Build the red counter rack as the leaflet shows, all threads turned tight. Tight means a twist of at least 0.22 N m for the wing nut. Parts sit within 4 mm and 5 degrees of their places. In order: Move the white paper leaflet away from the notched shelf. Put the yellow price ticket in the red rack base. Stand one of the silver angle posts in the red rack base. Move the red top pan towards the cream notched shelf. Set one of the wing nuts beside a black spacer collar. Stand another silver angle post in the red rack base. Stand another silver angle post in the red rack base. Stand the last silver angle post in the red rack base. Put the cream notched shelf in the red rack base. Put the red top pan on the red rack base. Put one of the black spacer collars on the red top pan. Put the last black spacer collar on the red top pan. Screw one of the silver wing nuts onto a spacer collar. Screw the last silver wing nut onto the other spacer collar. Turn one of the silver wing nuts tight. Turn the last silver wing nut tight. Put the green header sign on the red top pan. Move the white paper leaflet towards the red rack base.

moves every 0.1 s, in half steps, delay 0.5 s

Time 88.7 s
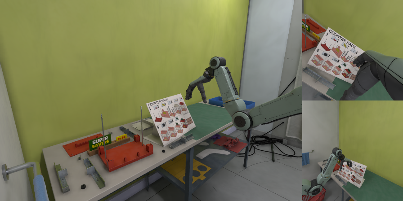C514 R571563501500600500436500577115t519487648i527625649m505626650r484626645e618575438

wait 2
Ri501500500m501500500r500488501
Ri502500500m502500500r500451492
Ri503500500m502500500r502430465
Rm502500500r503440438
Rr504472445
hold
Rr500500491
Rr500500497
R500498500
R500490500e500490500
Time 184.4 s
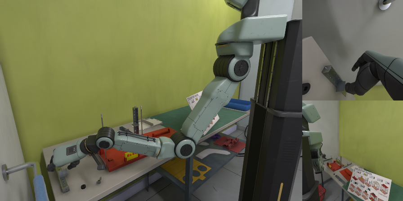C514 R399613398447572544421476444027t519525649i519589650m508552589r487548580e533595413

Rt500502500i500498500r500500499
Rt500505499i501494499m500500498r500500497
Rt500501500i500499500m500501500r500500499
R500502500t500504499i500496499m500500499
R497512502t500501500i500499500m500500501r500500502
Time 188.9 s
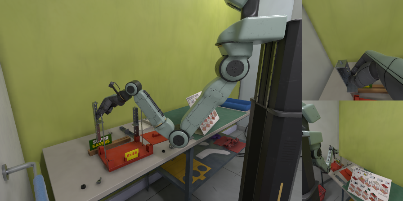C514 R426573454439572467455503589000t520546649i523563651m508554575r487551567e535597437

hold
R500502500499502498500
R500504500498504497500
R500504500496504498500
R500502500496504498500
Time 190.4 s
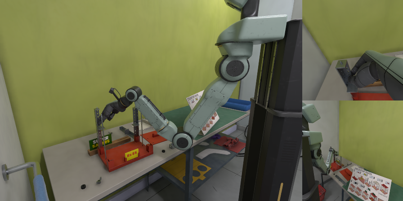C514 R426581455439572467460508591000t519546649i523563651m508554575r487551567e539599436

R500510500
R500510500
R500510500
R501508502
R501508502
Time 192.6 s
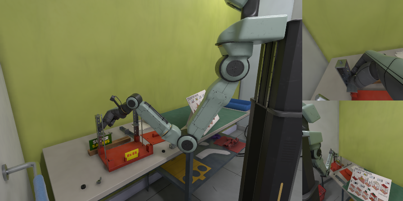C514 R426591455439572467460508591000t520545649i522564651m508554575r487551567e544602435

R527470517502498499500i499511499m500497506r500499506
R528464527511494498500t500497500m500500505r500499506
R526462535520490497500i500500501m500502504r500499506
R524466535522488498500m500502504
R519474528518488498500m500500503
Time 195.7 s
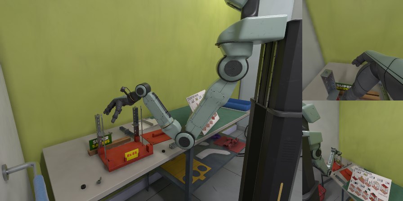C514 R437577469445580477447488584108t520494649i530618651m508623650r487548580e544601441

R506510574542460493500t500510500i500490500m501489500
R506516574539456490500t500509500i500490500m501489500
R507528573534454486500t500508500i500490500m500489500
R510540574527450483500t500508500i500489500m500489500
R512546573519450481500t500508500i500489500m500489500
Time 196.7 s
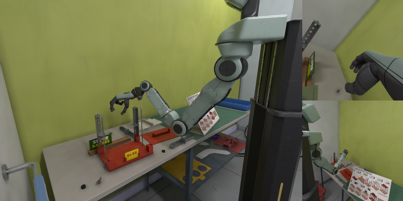C514 R440582507462592511408461502049t520524649i531594650m508590650r487548580e542593465

R513540532498474485500t500501500i500498500m500499500
R512540528498476485500t500504500i500497500m500497500r500500499
R514540522499478487500t500501500i500501500m500499500
R513540518497480488500i500501500m500501500r500500501
R511546514496484490500t500499500i500501500r500500501
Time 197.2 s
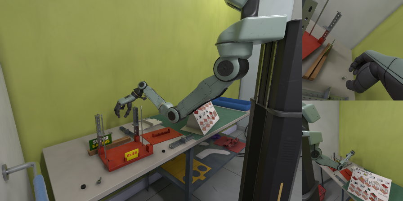C514 R444597524476597503411480458028t520532649i531580650m508579650r487548580e537579482

R509552511498488492500m500501500
R506552506500492496500
R503538501501498497500
R502524499
R500510500
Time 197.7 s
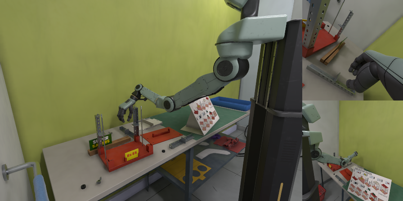C514 R448608531489599496422489439026t520534649i531579650m508578650r487548579e531565492

R500504500
hold
hold
hold
R499512498t500503500i500497500m500496500
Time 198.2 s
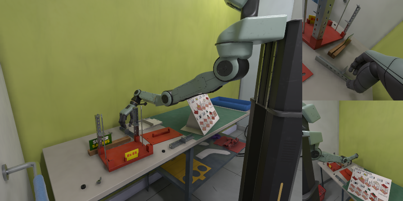C514 R450620532494600494425492434026t520533649i531579650m508579650r487548580e529558495

R498526497t500505500i500495500m500495500
R496530498m500495500
R497526499t500504500i500495500m500495500
R500520500t500504500i500495500m500495500
R500512500t500504500i500495500m500495500
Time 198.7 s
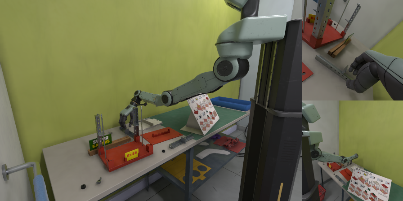C514 R450621532494600495425492434026t520534649i531579650m508579650r487548580e529558495

R500504500t500504500i500495500m500495500
Rt500504500i500495500m500495500
Rt500504500i500495500m500494500
Rt499504500i500495500m500495500
Rt499504500i500496500
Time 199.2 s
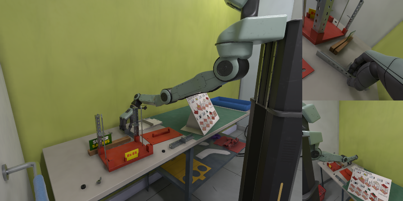C514 R449628532494600494425492434011t520540649i531571650m508571650r487548580e528555496

Rt500504499i499498499m500498499r500500499
Rt501510496i498496498m499496497r500500497
Rt502516494i498493497m499493496r500500496
R500496500t502516494i498493497m499492496
R500476500i499492497r500500496
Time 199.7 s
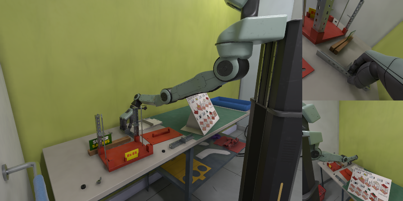C514 R449628532494600495425492434000t520545649i531565651m508564651r487548580e528555496

R499454498m499492496
R496444498504502500500r500500497
R492440495506506499500t502516495i498492497r500501497
R493440493507508496500
R491436494508510498500r500501497
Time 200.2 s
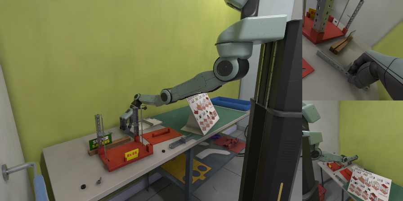C514 R449627532494600495425492434000t520546648i530564650m508563650r487548576e528555496

R491432489511514498500
R490430487513516499500r500501497
R491428485516518499500
R491422482516522499500
R491418477519524500500r500501499
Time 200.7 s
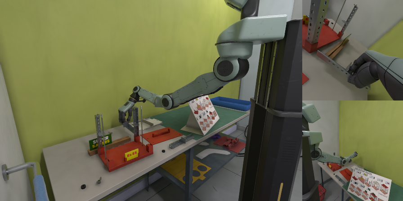C514 R448611531495600500422496438000t520547649i531564650m508563650r487549571e529562492

R492412475522526501500
R493402469524530504500
R496396463526534508500
R497390457529536508500
R498386454530538510500
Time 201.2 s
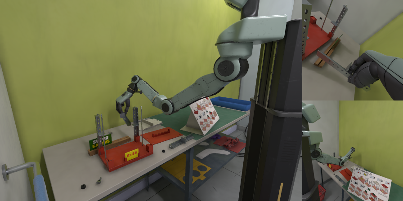C514 R445591528497599516412505453000t520547649i531564650m508563650r487551568e528569485

R497388453531540512500
R497396450532542513500
R497410450530538514500
R495424454526534512500
R497444464522526510500
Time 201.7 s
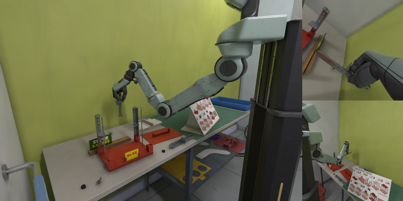C514 R444562519499592540401506485000t520547649i531564650m508563650r487551567e521571475

R498460473518520506500
R499480487511512503500
R500492496
hold
hold
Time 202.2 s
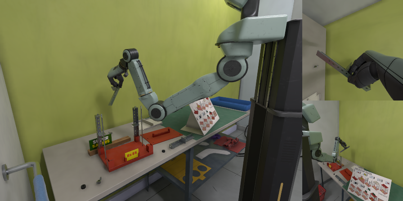C514 R444536507506579562403491520000t520547649i531564650m508563650r487551567e509567457

hold
hold
R497500499
hold
hold
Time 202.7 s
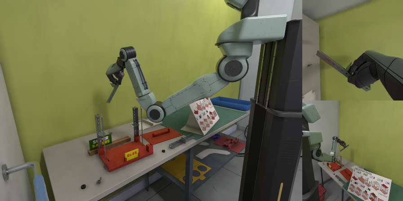C514 R444532505509574566404487527000t520547649i531564650m508563650r487551567e507567451

hold
B500500498
B500500493
B500500484
B500500475
R502500503 B500500466
B500500459
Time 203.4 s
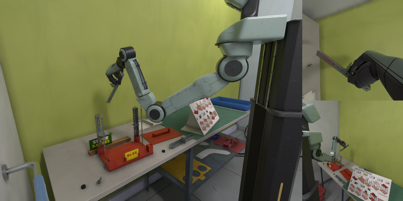C514 R444533505509574566404488527000t520547649i531564650m508563650r487551567e507567451

B500500453
B500500448
B500500443
R501500501 B500500439
B500500436
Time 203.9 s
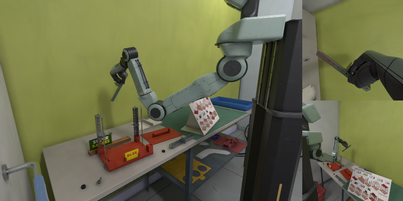C514 R450533517514574566407488534000t520547649i531564650m508563650r487551567e509567458

B500500435
B500500436
B500500437
B500500439
B500500443
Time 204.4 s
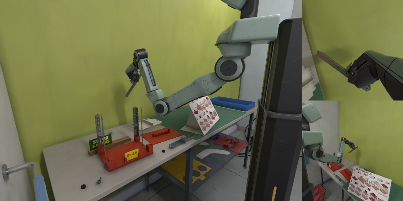C514 R473533547527574561416488552000t520547649i531564650m508563650r487551567e518567478

B500500448
B500500454
B500500460
R499498497 B500500468
Rt501516494i498491496m500493497 B500500476
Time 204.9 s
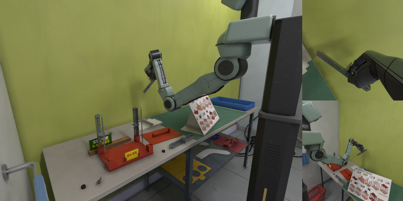C514 R508533577541574553431488571000t520547649i531564650m508563650r487551567e535567498

R496498499 B500500484
R494498498
B495500499
B485500501
B474500500
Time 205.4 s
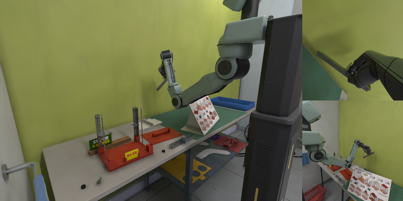C514 R535533592549574545444488582000t520547649i531564650m508563650r487551567e548567510

B463500500
R506494493 B455500500
B449500500
B446500500
B446500500
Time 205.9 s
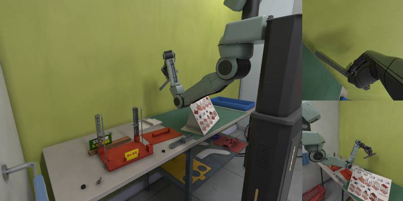C514 R540533592551574543446488584000t520547648i531563650m509564650r487551567e552567509

B449500500
B454500500
B461500500
B472500500
B483500500
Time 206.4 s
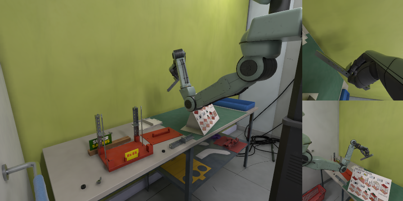C514 R557533571551574544446488584000t520547648i531563650m509564650r487551567e568567489

B494500501
B500500506
B501500514
B500500524
R499496496 B500500532
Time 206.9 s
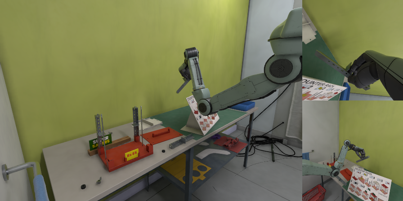C514 R572532552551574544446487583000t520547648i531563650m509564650r487551567e582567471

B500500539
R496500499 B500500546
B500500552
B500500556
B500500560
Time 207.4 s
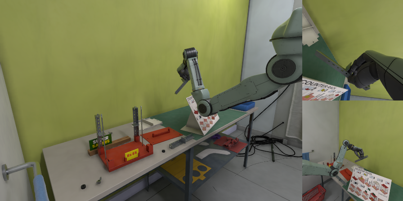C514 R565533549549574545443488581000t520547648i531563650m509564650r487551567e580567467

R499498497t502516494i498492497m499492495 B500500563
B500500564
B500500564
R500498500500498500500 B500500564
B500500562
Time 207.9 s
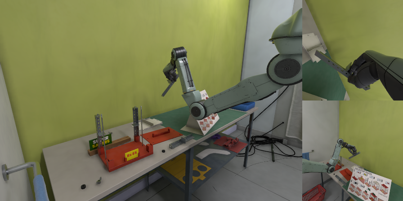C514 R536533532540574554429488570000t520547648i531563650m509564650r487551567e565567454

B500500558
R503500500 B500500554
B500500548
B500500542
B500500535
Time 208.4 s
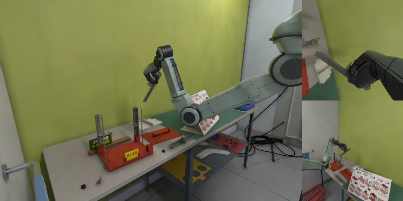C514 R502533501525574562414488550000t520547648i531564650m509564650r487551567e549567434

R501500502 B500500527
B500500518
R502500503 B500500509
R502498503
hold
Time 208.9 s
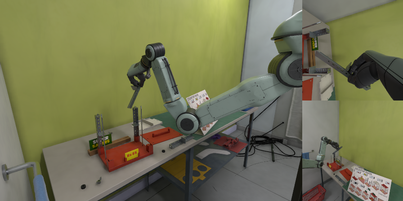C514 R481533472512574566406488531000t520547648i531564650m509564650r487551567e541567415

hold
R500500500500502500500
hold
hold
hold
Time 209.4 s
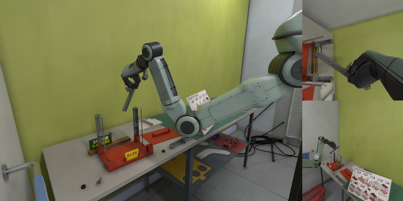C514 R476533462508574567404488525000t520547648i531564650m509564650r487551567e539567409

R505518492507508493500
R510542485514518484500
R515562475521528478500
R520574471530534472500
R526584470536536466500
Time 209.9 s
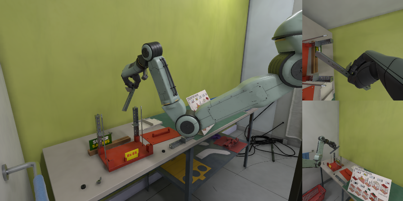C514 R476533462509574566404488526000t520547648i531564650m509564650r487551567e539567409

R531588470539536464500
R533590473541536463500
R535594481543534462500
R533592489540528466500t503516495m498492497
R526584496533522473500
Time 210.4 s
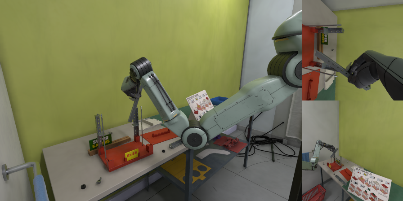C514 R481547458538556574411498546000t520547648i531564650m509564650r487551567e542574398

R516568500520514483500
R507548500
R503528501
R500512500
R500504500
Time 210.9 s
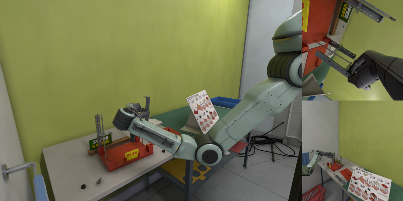C514 R492570452571510569430502572000t520547648i531564650m508564650r487551567e553586388

hold
hold
hold
hold
hold
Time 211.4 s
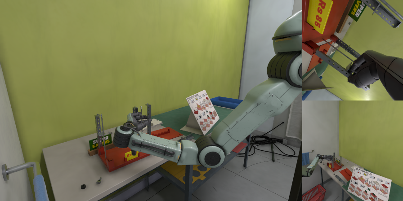C514 R493579452575502567433501575000t520547649i531564650m507564650r487551567e555588388

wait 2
R503500501503500498500
R503506501506500494500
R501510502506500494500
R500510500
R500510500
R502510499
R503510501
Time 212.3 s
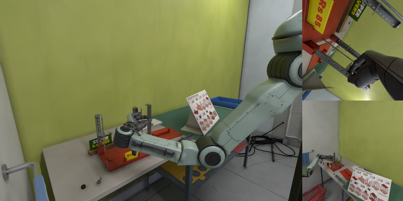C514 R494579452574500567433501574000t520547649i531564650m507564650r487551567e555588388

R500510500
R498508501
R500508500
R500510500
R500510500
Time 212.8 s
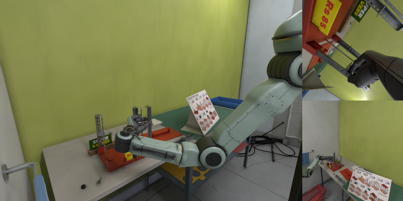C514 R494582452574498567433501575000t520547649i531564650m507564650r487551567e556589388

R500508500
R502510499t502516494m500491495
R502510499
R500510500
R500510500
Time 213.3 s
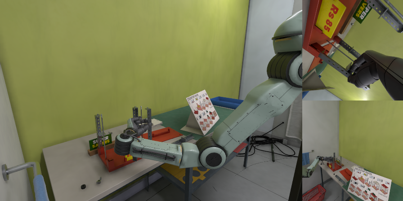C514 R493585452574498567433501574000t520547649i531564650m507564650r487551567e556589388

R501508502
R501508502
R500510500
R500510500
R500510500
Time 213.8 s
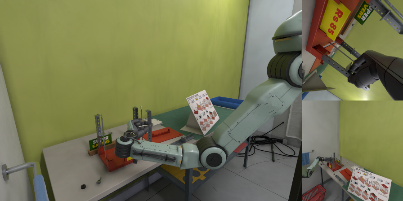C514 R494588452574497567433501574000t520547648i531564650m508564650r487551567e557589388

R500508500
hold
hold
R500502500t501508497i499496498m499496498
R500504500t499500500i500499500m500499500
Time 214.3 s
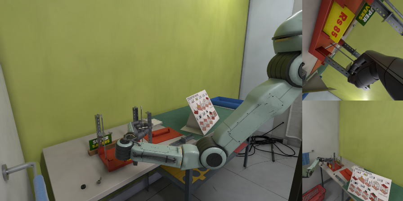C514 R494591452574498567433501574000t520547648i531564650m508564650r487551567e557590388

R500502500t500499500i500501500m500501500
R500500500i500501500
R500498500t501500500i500501500m500501500
R499498498t501499500i500502500m500501500
R488500488t501495500i500506500m500506500r500500501
R475498478498500501500t500491500i500509500m500510499r500498506
R470480474495500508500t500491500i500509500m500510499
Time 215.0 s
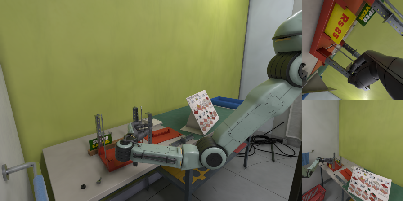C514 R494591452574498567433500574001t519545649i531565650m508565651r487551567e557589388

R471458476490498518500t499495500r500499506
R484436486486496527500i499503500r500499506
R497420495483496534500r500499506
R505418501482494536500
R512422509482494536500
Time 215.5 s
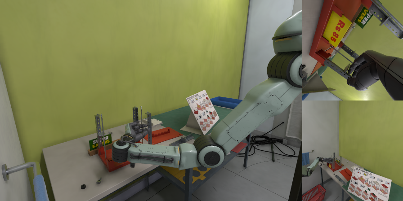C514 R490591449575499567433501575015t520538649i531572650m508572650r487550571e554587387

R522430517482494536500r500500501
R530436526482492536500
R541446533482492536500
R553464540480492536500
R560482545480490536500
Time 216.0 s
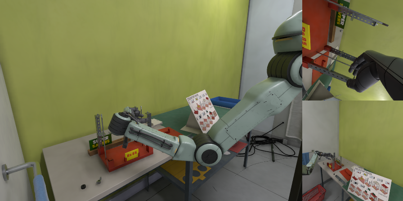C514 R487573447567530568431492572022t519535649i530576650m508577650r487548579e551585386

R575510550478490537500
R588536552476492533500
R593556549476494526500
R589572542478496518500
R583582536480498510500
